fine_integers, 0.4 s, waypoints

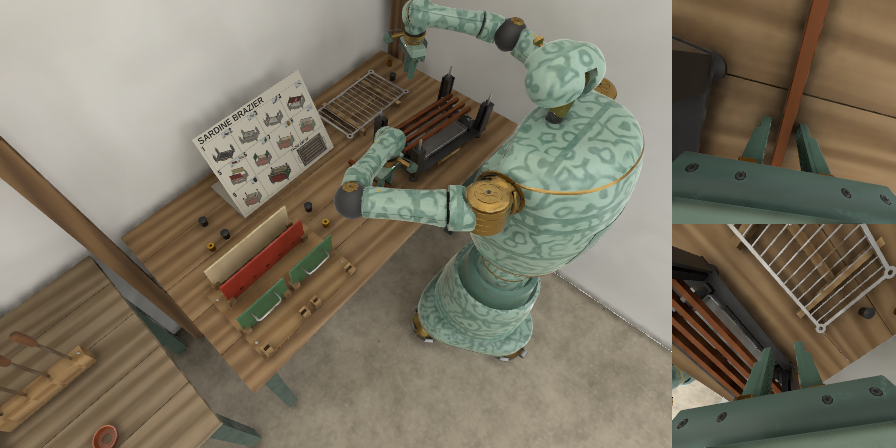R 626 -166 993, 0 1 -100, 87 -49 -1, 28. L 447 146 817, 0 0 -100, -4 100 0, 34. Base. Camera -47 823 1912, 39 -35 -85, -71 -70 -4
62595,-16590,99347,-27063,-15752,-51,2771,44659,14617,81660,-584,31407,-41,3370,0,0,0

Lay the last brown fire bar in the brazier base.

62551,-16572,99423,-27066,-15756,-55,2871,44709,14589,81627,-412,31409,12,0,45,-7,-4
